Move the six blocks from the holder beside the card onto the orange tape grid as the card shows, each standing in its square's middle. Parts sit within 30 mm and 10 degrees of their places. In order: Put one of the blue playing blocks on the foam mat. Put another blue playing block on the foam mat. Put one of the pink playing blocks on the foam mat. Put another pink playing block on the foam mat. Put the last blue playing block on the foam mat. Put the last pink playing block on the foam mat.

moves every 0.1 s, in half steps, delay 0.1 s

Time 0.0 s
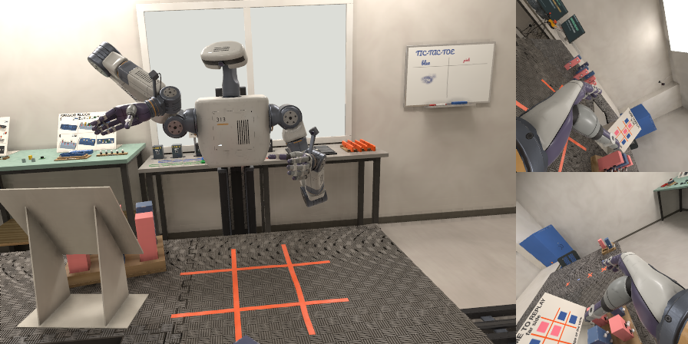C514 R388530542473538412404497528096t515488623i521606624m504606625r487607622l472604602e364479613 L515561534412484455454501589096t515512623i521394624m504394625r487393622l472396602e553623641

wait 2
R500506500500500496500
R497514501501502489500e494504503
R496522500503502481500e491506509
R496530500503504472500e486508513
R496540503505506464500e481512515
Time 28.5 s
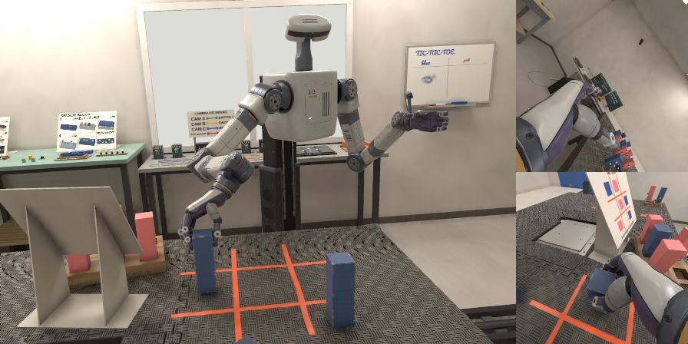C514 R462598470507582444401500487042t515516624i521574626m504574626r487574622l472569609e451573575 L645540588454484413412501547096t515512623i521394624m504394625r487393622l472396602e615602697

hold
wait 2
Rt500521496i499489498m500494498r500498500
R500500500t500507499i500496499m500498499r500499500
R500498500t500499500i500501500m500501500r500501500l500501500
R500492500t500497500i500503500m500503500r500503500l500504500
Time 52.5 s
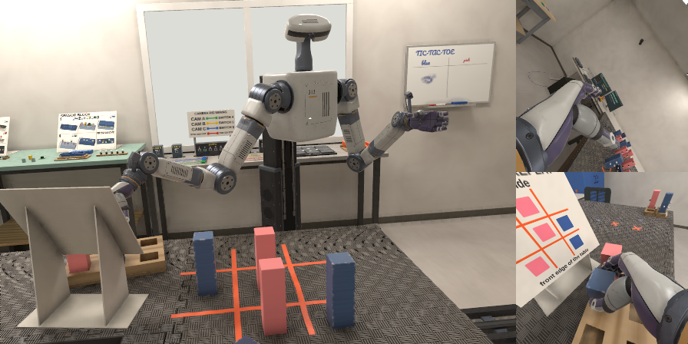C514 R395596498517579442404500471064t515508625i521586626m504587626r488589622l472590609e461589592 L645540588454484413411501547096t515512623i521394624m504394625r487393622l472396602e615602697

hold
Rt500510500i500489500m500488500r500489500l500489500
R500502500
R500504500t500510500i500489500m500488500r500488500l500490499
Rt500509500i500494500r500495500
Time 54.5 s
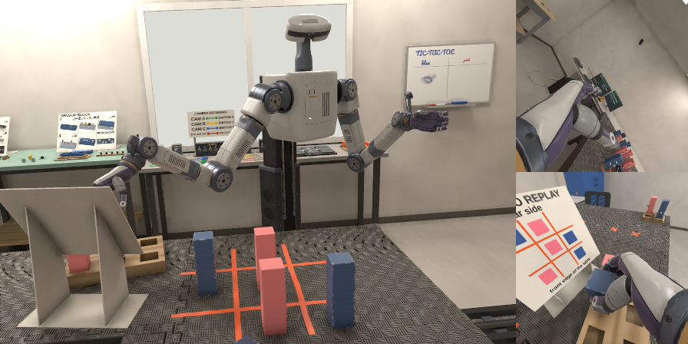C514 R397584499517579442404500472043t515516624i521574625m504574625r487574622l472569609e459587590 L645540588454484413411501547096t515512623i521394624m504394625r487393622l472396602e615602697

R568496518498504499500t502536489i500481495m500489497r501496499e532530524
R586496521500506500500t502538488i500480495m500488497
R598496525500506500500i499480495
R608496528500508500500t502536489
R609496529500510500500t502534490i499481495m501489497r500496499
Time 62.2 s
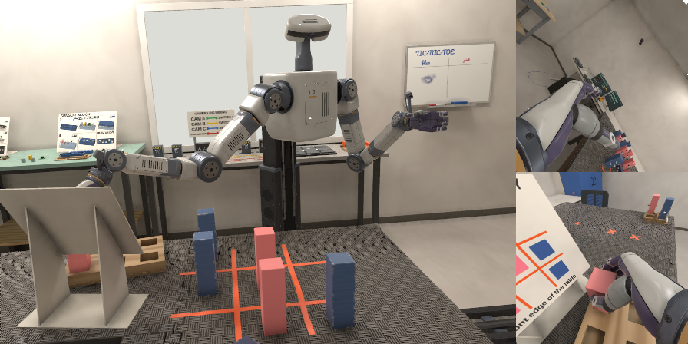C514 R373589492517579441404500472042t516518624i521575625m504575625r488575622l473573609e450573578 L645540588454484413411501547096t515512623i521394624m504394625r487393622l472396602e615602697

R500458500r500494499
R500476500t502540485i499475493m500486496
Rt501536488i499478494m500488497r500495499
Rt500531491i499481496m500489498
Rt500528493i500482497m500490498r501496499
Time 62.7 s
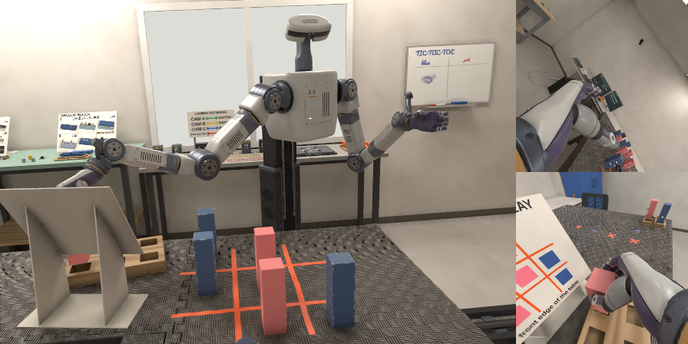C514 R373584492517579441404500472042t516518624i521575626m504575625r487575622l473570609e449572578 L645540588454484413411501547096t515512623i521394624m504394625r487393622l472396602e615602697

R502500501t499524494i500484497m500491498
R515494501t499522495i500485497m500492498r500497499
R533486502t499520495i499488497m501493498r500498500
R555478502
R573470503t501527494i499485497m501492498r500497500
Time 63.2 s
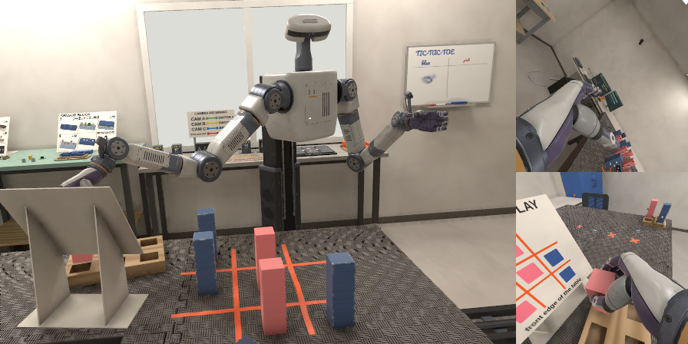C514 R379582492517579441404500472043t515517624i521574625m504575625r487575622l473570609e452575579 L644540588454484413411501547096t515512623i521394624m504394625r487393622l472396602e615602697

R590466505t503537489i500480495m500489497r500495499
R602460504500502500500t504543485i500477494m500487496r501494499
R609458504
R611456505501502498500t503542485
R613456506t503539487i499478494e530524503
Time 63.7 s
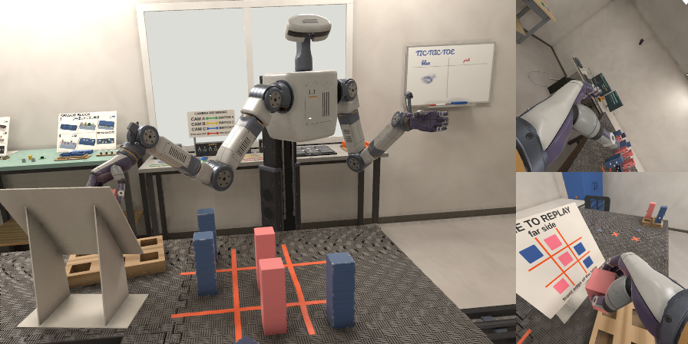C514 R403572493515579441403499474042t515518624i521574626m504575625r488575622l473570609e461584580 L645540588454484413411501547096t515512623i521394624m504394625r487393622l472396602e615602697

R613456506501502498500t502536489i499480495m500489497r500495499e527518501
R614456504500502500500t502532491i499482496m500490497
R614456504500502500500t501528493i500484497m501491498r500496499
R614458504501502498500t501526494i500485497
R613458506501502498500t501524494i500486497m500492498
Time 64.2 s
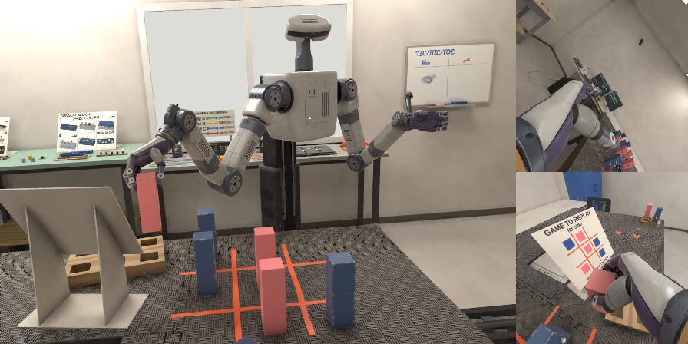C514 R431562494514579440403499477042t515517624i521574626m504575625r487575622l473570609e468588578 L645540588454484413411501547096t515512623i521394624m504394625r487393622l472396602e615602697

R612462507501504498500t501523495i499487497r500497499e518498480
R615466509t501525494i499486497m500492498e518498480
R615476514501502498500t501530492i499484496m501491497r500496499e519500481
R618486517501502498500t502533491i500482496m501490497e526504482
R618500522500504500500t502535489i500480495m500489497e531508489
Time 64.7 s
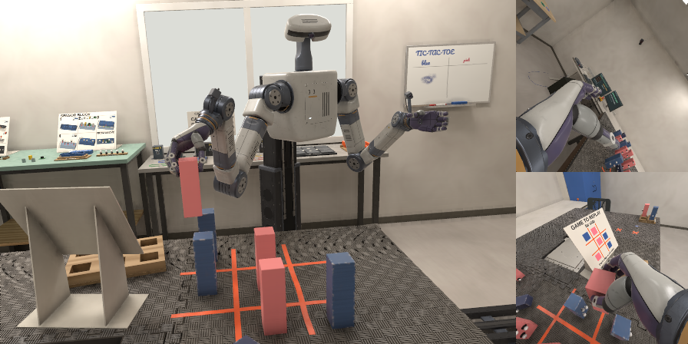C514 R458555496512579440402500480042t515517624i521574626m504574625r487574621l473570609e474588574 L645540588454484413411501547096t515512623i521394624m504394625r487393622l472396602e615602697

R616510525500504500500t502536489m500489497e554518492
R613522531r501496499e598534498
R611530534501502498500t502535489e624540509
R609540538501504498500t502534490i499481495e629542530
R605544538t502532491i499482496m501490497e629538551
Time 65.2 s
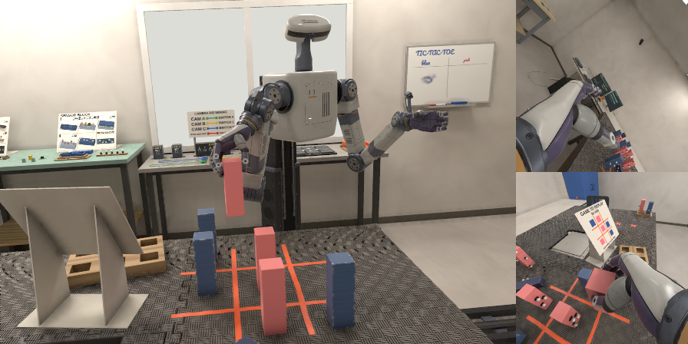C514 R486560504510579439401500483042t515517624i521574626m504574625r488574621l473570609e496596575 L645540588454484413411501547096t515512623i521394624m504394625r487393622l472396602e615602697

R601546540502502501500t501531492i500483496e616532564
R601546540502502501500t501530492r500497500e584524567
R601548540500504500500t501529493m500491498e554520569
R599552539i499484497e540516569
R594556536501502498500t501528493e533514570
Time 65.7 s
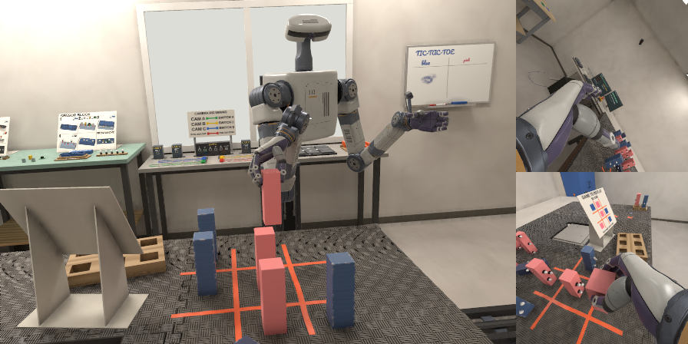C514 R511572513508579439401499486042t515517624i521574626m504574625r487575622l473570609e516602592 L645540588454484413411501547096t515512623i521394624m504394625r487393622l472396602e615602697

R589560534e515512562
R575562529e493510551
R562566524e484508543
R543564516501502498500e479508536
R532562512e477506531
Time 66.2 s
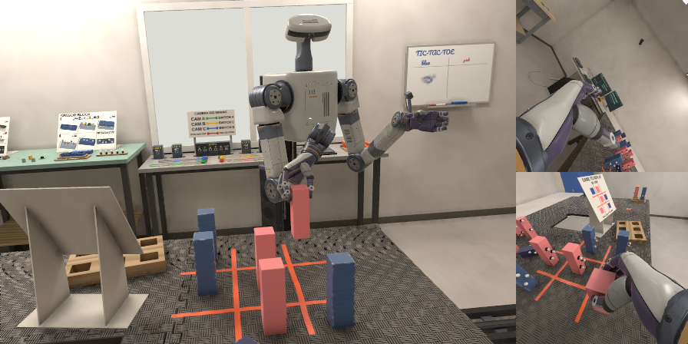C514 R529588520508579439401500487042t515517624i521574626m504575625r487575622l473570609e516605605 L645540588454484413411501547096t515512623i521394624m504394625r487393622l472396602e615602697

R519554508e480504525
R511544506
R505532503
R504522502
R500512500
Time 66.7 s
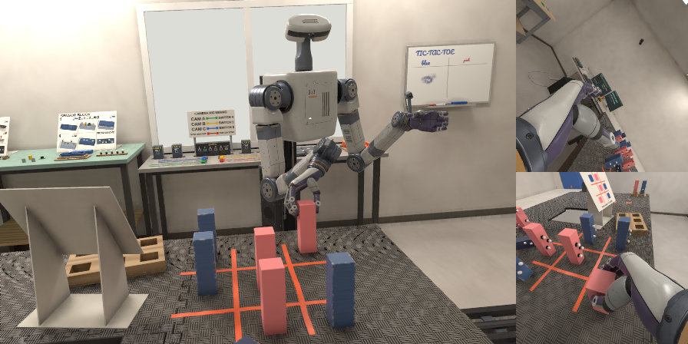C514 R532598521508579439401500488042t515517624i521574626m504575625r487575622l473570609e512605610 L645540588454484413412501547096t515512623i521394624m504394625r487393622l472396602e615602697

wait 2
R500504500
hold
Rt500514498i500492499m500495499r500498500
R500502500t499500500i500499500m500499500r500500501
R500500500t500498500i500502500m500502500r500502500l500502500
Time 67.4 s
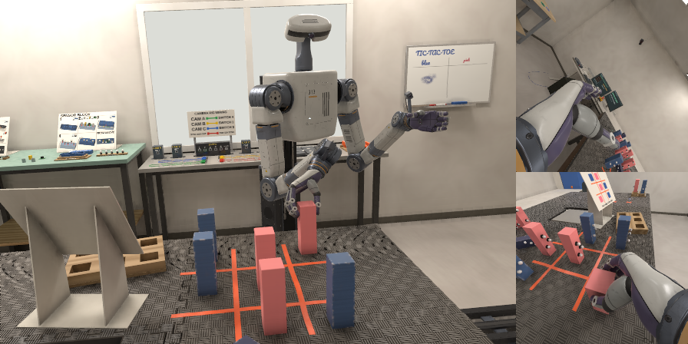C514 R532598521508579439401500488045t516515625i521575626m504575625r487575622l473570609e512605610 L645540588454484413411501547096t515512623i521394624m504394625r487393622l472396602e615602697

R500498500t500497500i500505500m500505500r500505500l500505500
R498488499t500492500i500511500m500511500r500510499l500516500
R498476499t500480499i500520499m500521500r500520499l500522498
R498458499t500485499m500516499l500518497
R498444499i500509499m500509499r500510500
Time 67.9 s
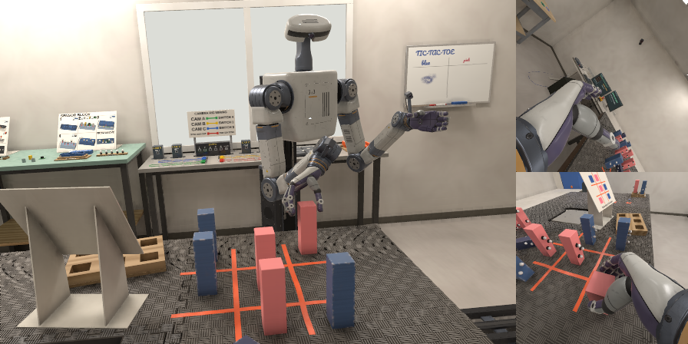C514 R531594521508579439401500488081t516498624i521594625m504594626r487594622l472592608e514605608 L645540588454484413411501547096t515512623i521394624m504394625r487393622l472396602e615602697

R496426495t499499500i500502500m500502500l500505498e522492446
R492412489e531486433
R487408482e550482436
R483414477e563476445
R481430476e555476452
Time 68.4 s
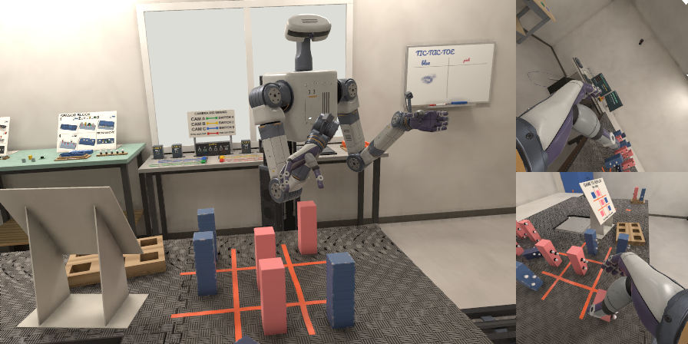C514 R529574518508579439401501488084t515497624i521596625m504596625r487597622l472597606e524601594 L645540588454484413411501547096t515512623i521394624m504394625r487393622l472396602e615602697

R479444475499500502500e540478455
R480458478e524482463
R484472483e513486471
R490484488e507492483
hold
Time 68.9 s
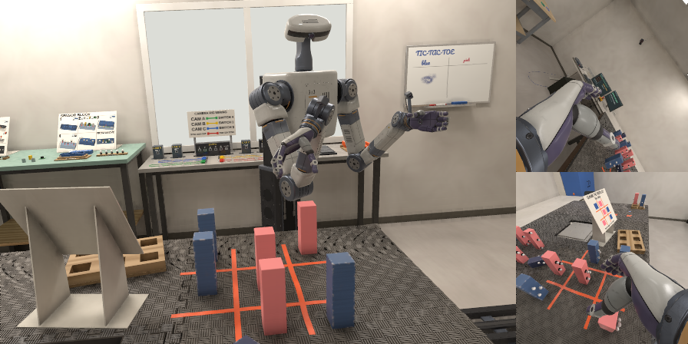C514 R525564513508579439401500487084t515497624i521596625m504596625r487597622l472597606e530597585 L645540588454484413411501547096t515512623i521394624m504394625r487393622l472396602e615602697

R499496497
hold
R500500500
hold
hold
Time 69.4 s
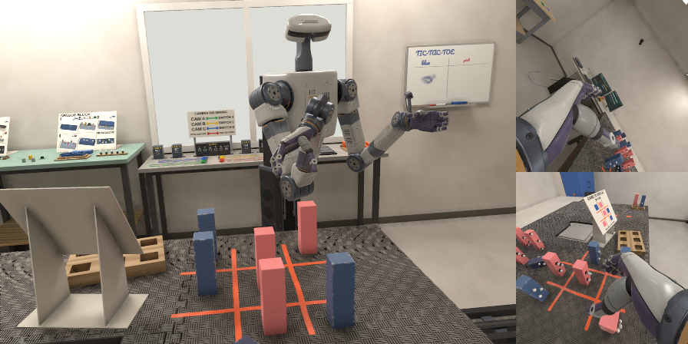C514 R525564513508579439401500488084t515497624i521596625m504596625r487597622l472597606e531597585 L645540588454484413411501547096t515512623i521394624m504394625r487393622l472396602e615602697

hold
hold
hold
hold
hold
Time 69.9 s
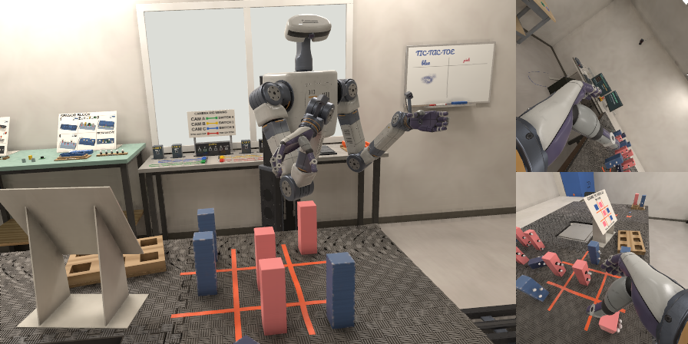C514 R525564513508579439401500488084t515497624i521596625m504596625r487597622l472597606e531597585 L645540588454484413411501547096t515512623i521394624m504394625r487393622l472396602e615602697

done
